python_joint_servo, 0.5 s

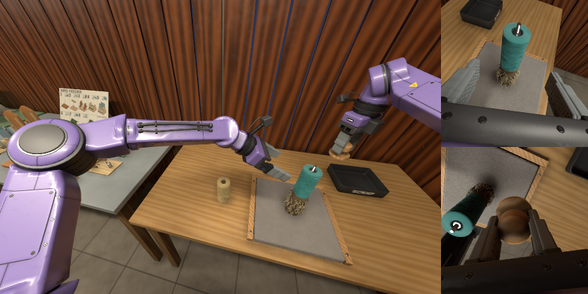R joints 132 41 58 65 73 127 -53, 570 -344 328, 0 0 -100, 44 -90 0, 40. L joints 124 22 67 95 -13 -34 144, 495 -134 298, 8 -84 -54, -99 -10 0, 94. Torso joints 614. Base. Camera 136 7 625, 79 10 -61, 13 -99 0
right.servo_j([2.310, 0.719, 1.015, 1.142, 1.281, 2.214, -0.921])
right.gripper.move(0.040)
left.servo_j([2.164, 0.385, 1.165, 1.661, -0.232, -0.591, 2.512])
left.gripper.move(0.094)
torso.move(0.614)
base.move(0.000, 0.000, 0.000)

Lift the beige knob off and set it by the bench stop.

right.servo_j([2.056, 0.866, 1.096, 1.297, 1.273, 1.909, -0.784])
right.gripper.move(0.031)
left.servo_j([2.142, 0.218, 1.171, 1.517, -0.211, -0.565, 2.529])
